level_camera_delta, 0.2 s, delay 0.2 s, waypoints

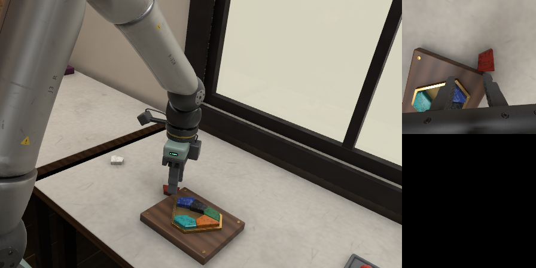R 4 486 698, 0 100 -1, 19 1 98, 43. Camera 544, 6 45 89, 99 -13 0

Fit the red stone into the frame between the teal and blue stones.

R490518537500517500500
